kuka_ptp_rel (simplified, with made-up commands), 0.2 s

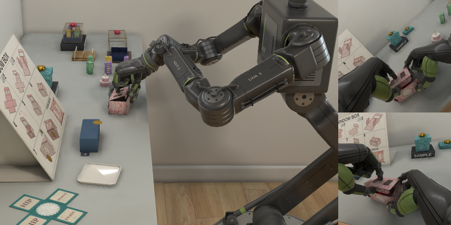R joints 41 33 -49 100 41 -44 73, 562 -30 846, 10 76 -65, 99 -9 4, 31, tips 14 22 124, 15 91 125, 6 45 63, -10 43 56, -22 42 51. L joints 64 23 -64 101 30 -76 53, 564 8 891, 19 -10 -98, -94 26 -21, 10, tips 15 -29 124, 15 -65 125, 6 -44 74, -10 -40 66, -21 -39 60. Torso joints 341. Base. Camera 570 1713 1576, -8 -91 -41, -100 8 4

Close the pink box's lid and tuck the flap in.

R: PTP_REL {A1 -0.01, A2 -0.01, A3 0.00, A4 0.04, A5 -0.05, A6 -0.03, A7 0.03}
R: GRIP(16.3)
L: PTP_REL {A1 0.85, A2 -0.79, A3 0.58, A4 -2.39, A5 3.62, A6 -1.19, A7 -1.66}
L: GRIP(8.1)
L: SET_thumb({thumb_x 1.0, thumb_y 1.0, thumb_z 0.7})
